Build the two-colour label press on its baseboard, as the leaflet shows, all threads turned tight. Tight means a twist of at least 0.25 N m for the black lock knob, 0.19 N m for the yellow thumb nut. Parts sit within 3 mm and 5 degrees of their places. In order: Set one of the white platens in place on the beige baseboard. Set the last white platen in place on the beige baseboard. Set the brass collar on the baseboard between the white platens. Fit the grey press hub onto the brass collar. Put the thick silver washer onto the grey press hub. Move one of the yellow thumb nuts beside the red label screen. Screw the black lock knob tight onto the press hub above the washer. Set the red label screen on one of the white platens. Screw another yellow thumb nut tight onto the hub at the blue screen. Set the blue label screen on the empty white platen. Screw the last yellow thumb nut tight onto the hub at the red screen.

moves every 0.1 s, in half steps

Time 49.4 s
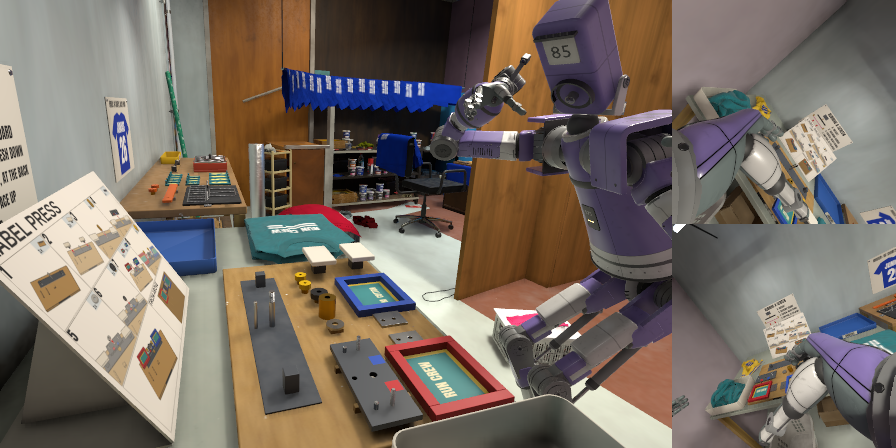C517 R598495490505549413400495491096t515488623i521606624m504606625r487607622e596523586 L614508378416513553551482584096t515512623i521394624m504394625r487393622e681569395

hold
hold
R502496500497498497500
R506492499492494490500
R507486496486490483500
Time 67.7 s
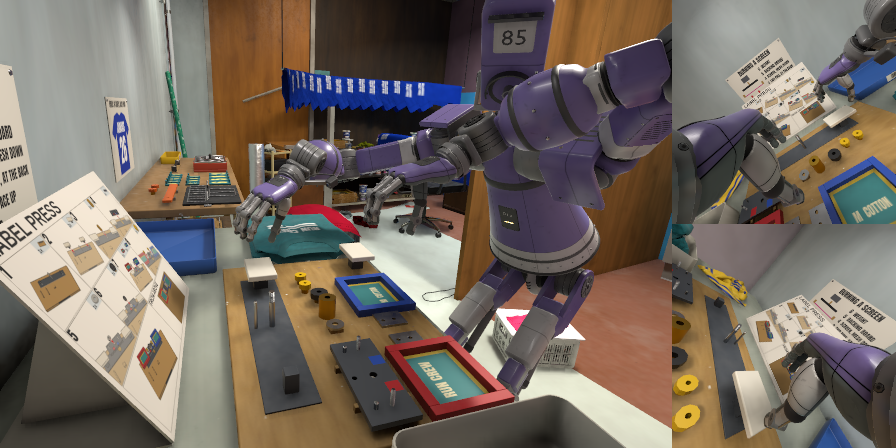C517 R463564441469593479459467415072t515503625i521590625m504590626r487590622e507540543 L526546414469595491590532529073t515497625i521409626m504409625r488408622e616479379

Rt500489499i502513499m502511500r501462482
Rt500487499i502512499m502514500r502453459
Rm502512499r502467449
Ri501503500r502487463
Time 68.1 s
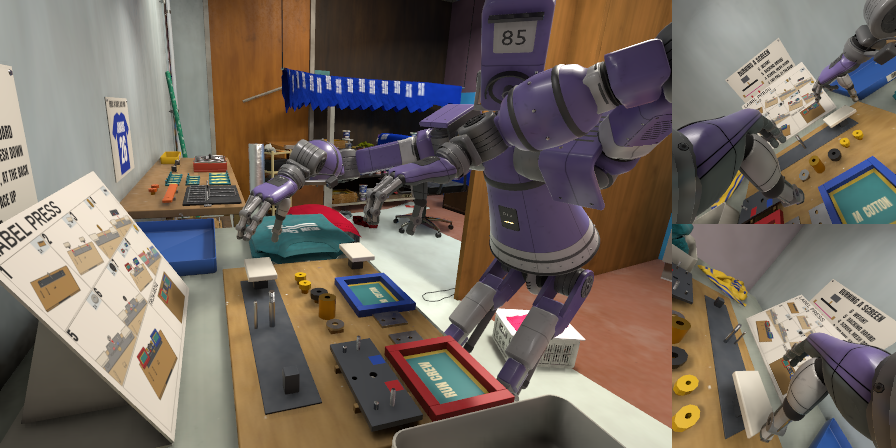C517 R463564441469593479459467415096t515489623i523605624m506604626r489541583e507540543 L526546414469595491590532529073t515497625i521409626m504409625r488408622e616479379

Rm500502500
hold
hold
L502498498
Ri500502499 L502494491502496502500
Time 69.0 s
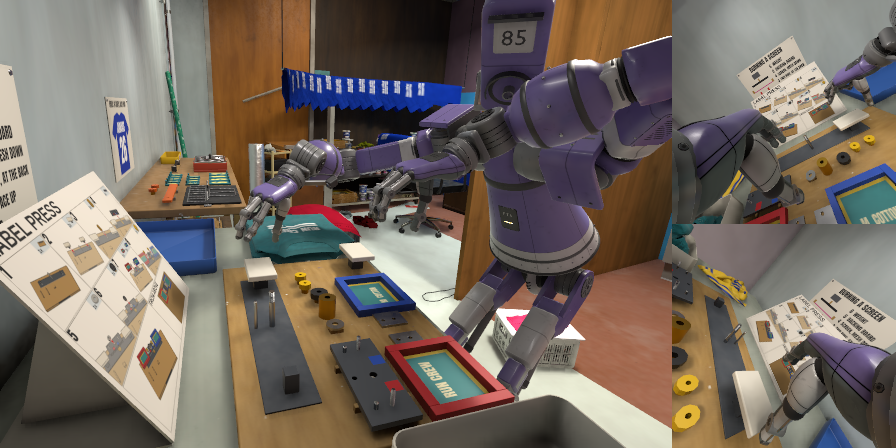C517 R463564441470593479459467415096t515488623i523602626m506606625r490540567e507540543 L528543410466594494586533539073t515497625i521409626m504409625r488408622e622478379

L521466455519478512500e556498496
L524460452522474516500e565500496
L528456451526472517500e571504497
L533454452531472520500e577510498
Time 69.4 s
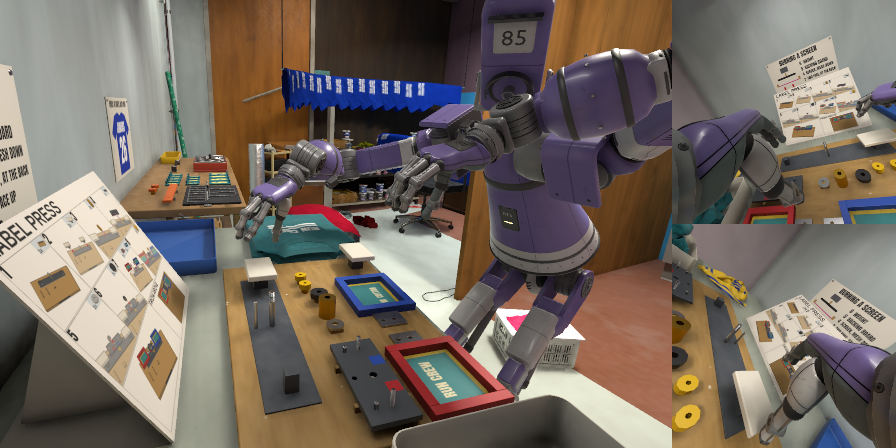C517 R463564441470593479459467415096t515488623i523602626m506606625r490540567e507540543 L533534400457590502574534558073t515497625i521409626m504409625r488408622e636478378

L536452451536470523500e584518498
L537450455540470526500e584530498
L539450461546472531500e584540500
L540452467550474534500e582552501
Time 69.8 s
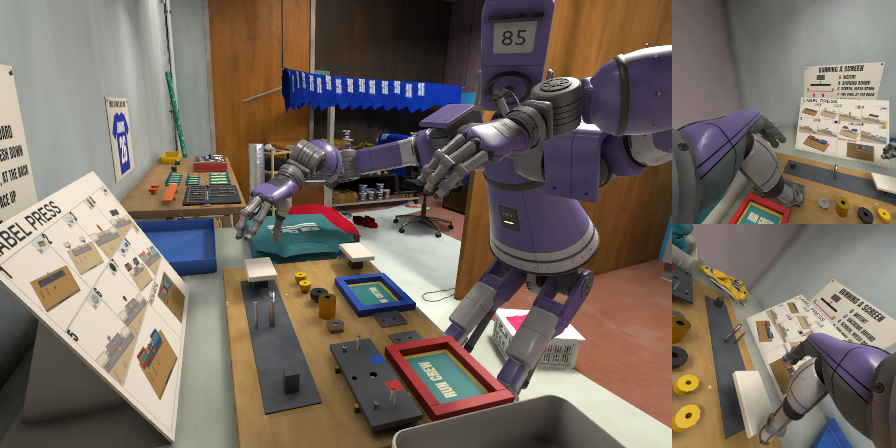C517 R463564441470593479459467415096t515488623i523602626m506606625r490540567e507540543 L539524392441579514555527579073t515497625i521409626m504409625r488408622e654485378

L538458469550478534500e574564500
L534466470552480534500e565578496
L531478471550482530500e550590493
L526496470544484525500e535602492
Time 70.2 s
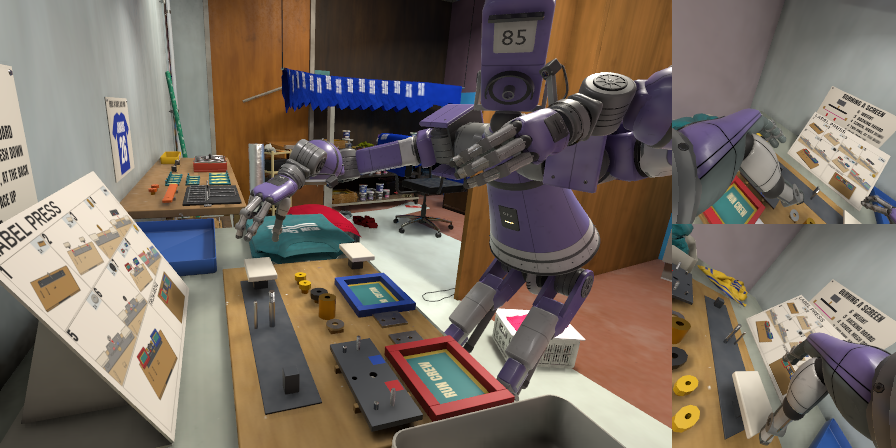C517 R463564441469593478459467415096t515488623i523602626m506606625r490540567e507540543 L547515385419550530536503593073t515497625i521409626m504409625r488408622e667501377

L516520470537486519500e516608490
L501542477529490510500e493612487
L486560491523496501500e470612486
L469572509517504494500e450610486
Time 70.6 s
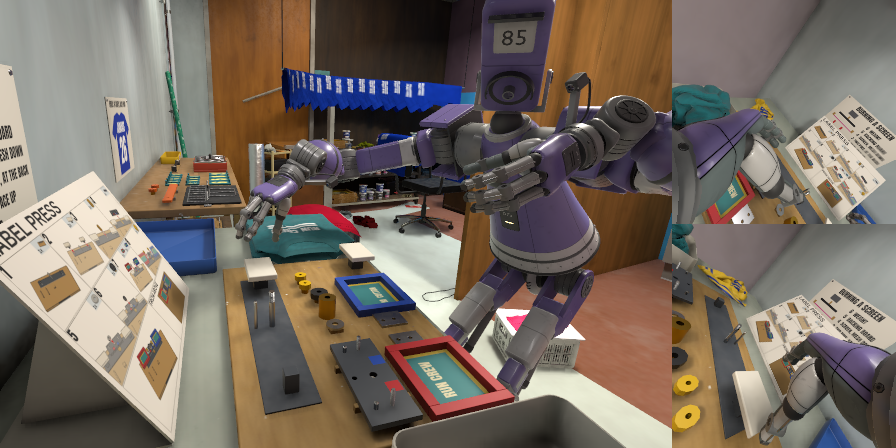C517 R463564441469593479459467415096t515488623i523602626m506606625r490540567e507540543 L548522381413535534530483594073t515497625i521409626m504409625r488408622e667524374

L452572533510510490500e427600485
L439566558503518487500e407584485
L432558582497524486500e394570490
L430548603491528486500e384552494
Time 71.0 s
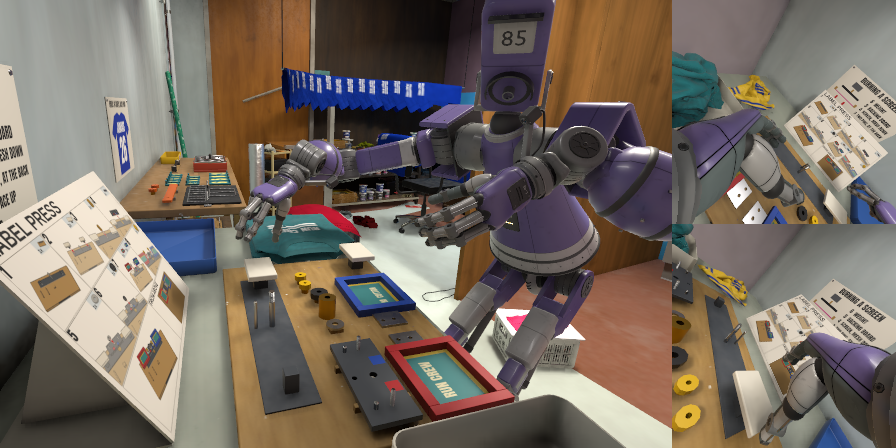C517 R463564441470593479459467415096t515488623i523602626m506606625r490540567e507540543 L536536393421541545539477589073t515497625i521409626m504409625r488408622e648543372

L433538615487532486500e379534500
L437532626481536486500e374514503
L446526630472538486500e375498507
L460520629466536487500e376484515
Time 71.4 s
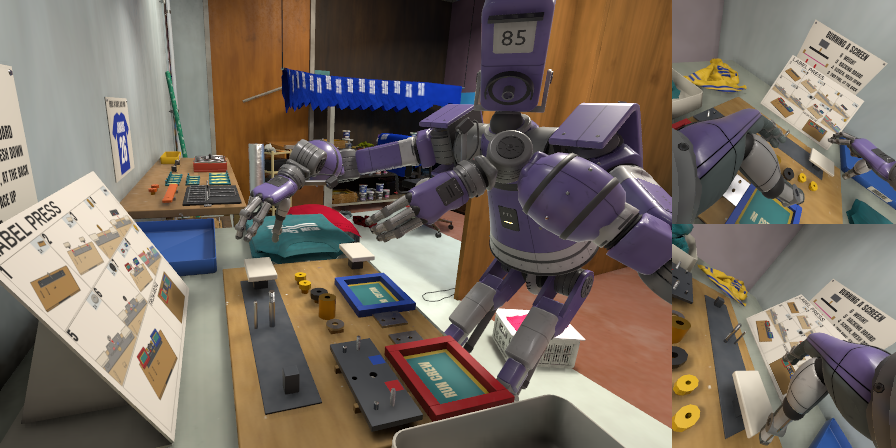C517 R463564441469593479459467415096t515488623i523602626m506606625r490540567e507540543 L523544419439556556559484579073t515497625i521409626m504409625r488408622e622547372

L470520625463536488500e383472519
L480520615459534490500e392460523
L488520603457532491500e400454528
L494520587456528493500e411450532
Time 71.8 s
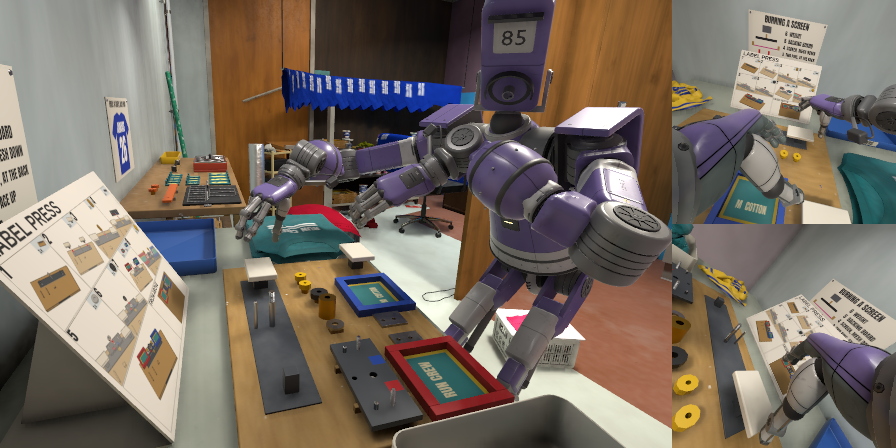C517 R463564441469593479459467415096t515488623i523602626m506606625r490540567e507540543 L519548441455574551574499567073t515497625i521409626m504409625r488408622e598540377

L500520576456526495500e423448533
L503522563456524497500e434448535
L505520550458522497500e442450535
L504518536461516498500e451454531
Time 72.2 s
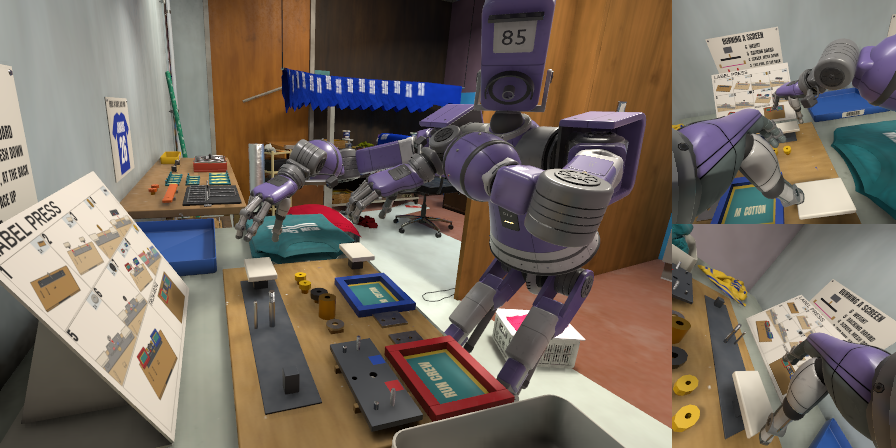C517 R463564441469593479459467415096t515488623i523602626m506606625r490540567e507540543 L520554457467590529586517547073t515497625i521409626m504409625r488408622e583529385

L504516528465514499500e460456531
L504512520471512500500e469464529
L503510514476508501500e476470522
L502508508480506500500e481478518
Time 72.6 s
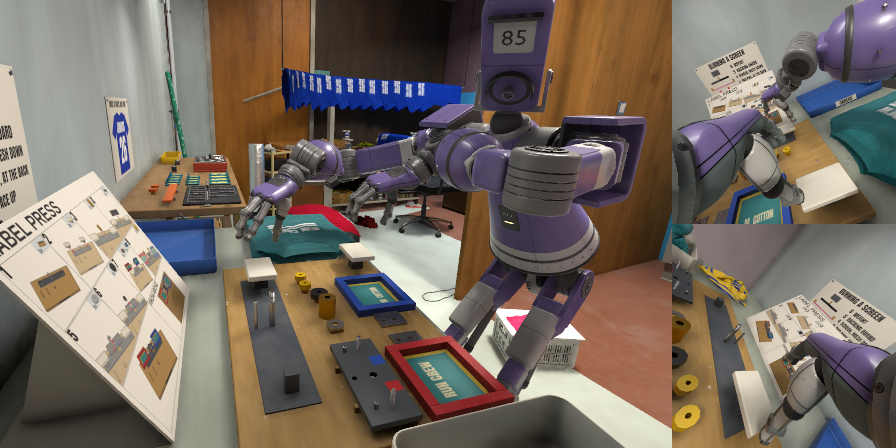C517 R463564441469593479459467415096t515488623i523602626m506606625r490540567e507540543 L520557460468594510590527535073t515497625i521409626m504409625r488408622e576521390

L501506506486504501500e488484511
L500502502494502499500
hold
hold
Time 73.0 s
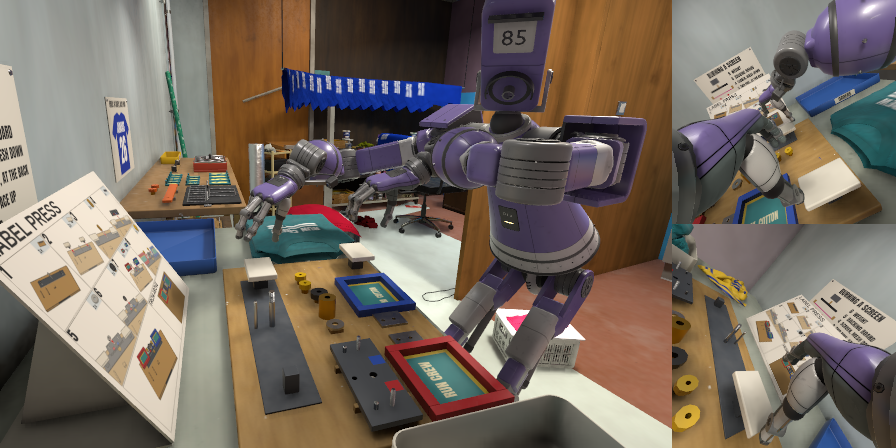C517 R463564441469593479459467415096t515488623i523602626m506606625r490540567e507540543 L520557461468595504590529531073t515497625i521409626m504409625r488408622e574518392

hold
R500482500 L498508509500500490500
R500466500t500506501i501500500m500498500 L493516516498500480500
R500462502t500512501i500494500m500492500 L490520521496500472500
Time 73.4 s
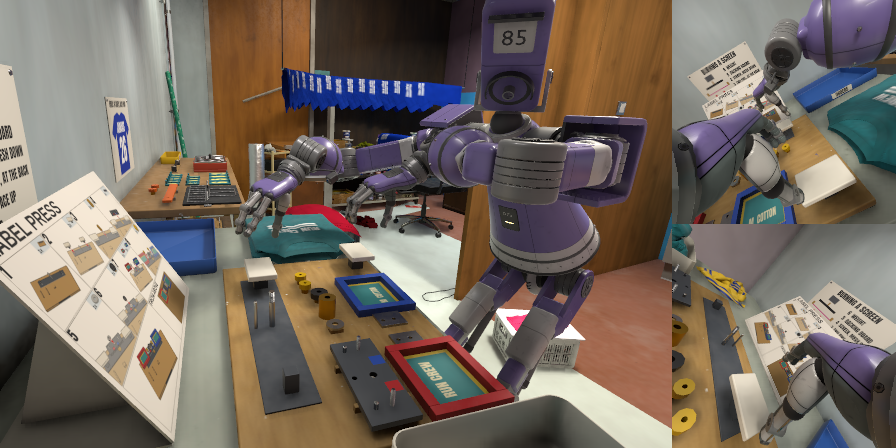C517 R463560441469593479459467415096t515490623i523601626m506606625r490540567e507539543 L520559462475597504592523531073t515497625i521409626m504409625r488408622e572518394

R500470502t500515501i500491500m500489500 L490522521496502470500
R500482500t500512500i500492499m500488500 L489524523496502470500
Rt500512500i500492499m500488500 L490528521496500472500
Rt500513500i500490500m500488500 L495530513498500482500
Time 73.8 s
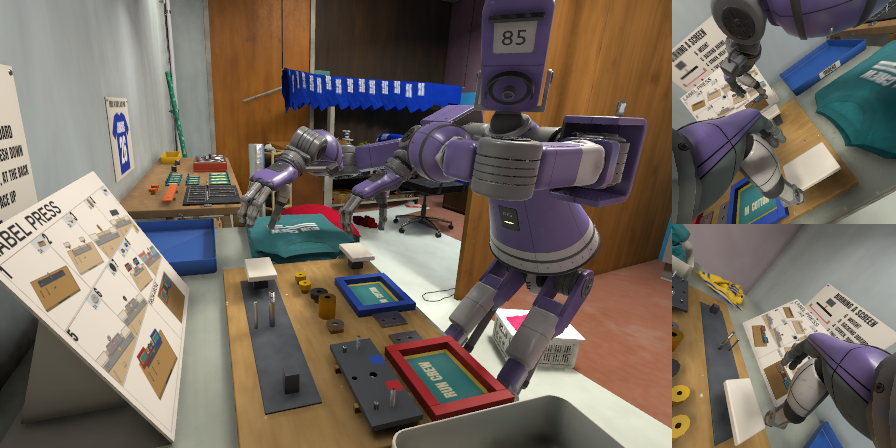C517 R463556441470593479459467415070t515506624i523591625m506592625r490540567e506537543 L519565467497600501595503530073t515497625i521409626m504409625r488408622e567519402

Rt500507500i500488500m500488500 L497528505
Rt500505500i500489500m500489500 L500518500500500498500
Rt500503500i500496500m500495500
Ri500497500m500496500
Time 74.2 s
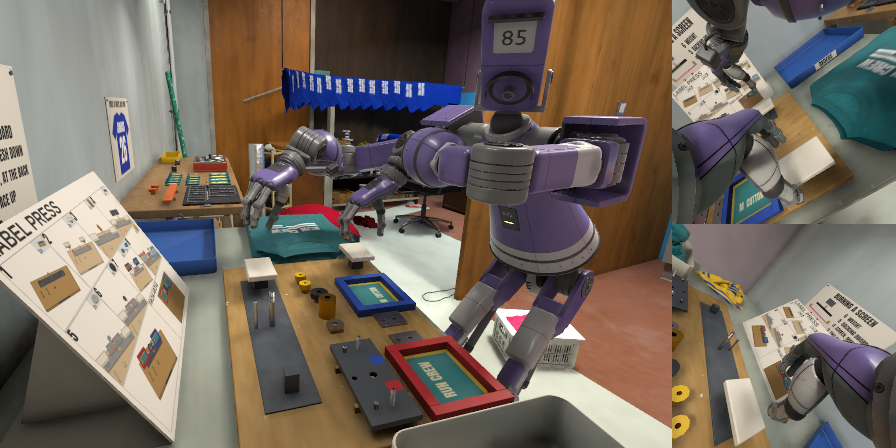C517 R463556441469593479459467415048t515515624i523578626m506579626r490540567e506537543 L519569467500600500595500530073t515497625i521409626m504409625r488408622e566521403

Rt500499500i500499500m500499500 L500500500
Rt501505499i500495499m500495499r500500499 L498502500
Rt500502500i500499500m500499500 L491516506e495502507
Rt501510499i500495500m500495499r500501498 L484532512e492510512
Rt500499500i500501500m500501500r499500500 L482542512
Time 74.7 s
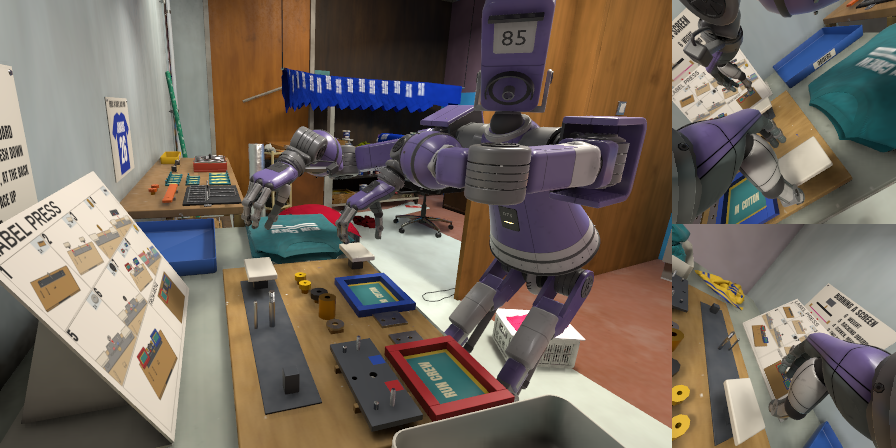C517 R463556441469593479459467415042t515518624i523575625m506575625r490540566e506537543 L518571468500600500595500530073t515497625i521409626m504409625r488408622e566522404

Rr500500501 L486542511t500499500i500501500m500503500r500503500
L491538506t500497500i500503500m500505500r500505500
L497530503m500505500r500505500
L500518500t500496500i500503500m500505500r500505500
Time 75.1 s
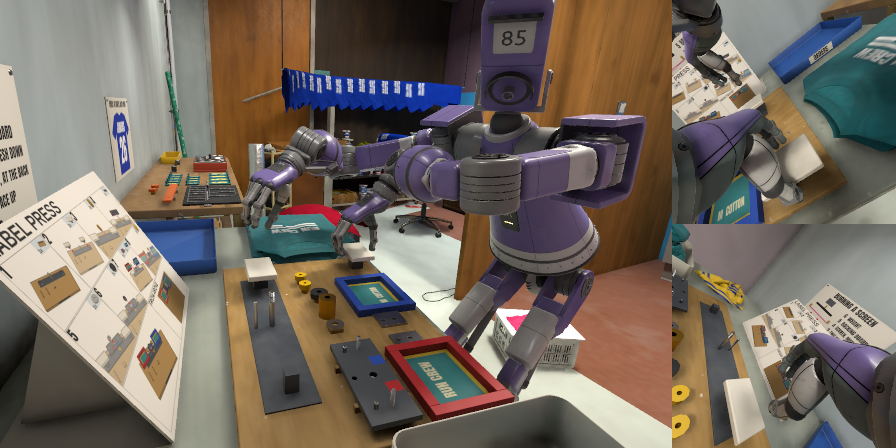C517 R463556441469593479459467415043t515518624i523576625m506576625r490540566e506537543 L515579470500600500595500530069t515496625i521411626m504412625r488411622e565527406

Lt500497500i500504500m500505500r500505500
Lt500497500m500505500r500505500
L500500500t500497500i500503500m500505500r500505500
Lt500496500i500504500m500505500r500505500
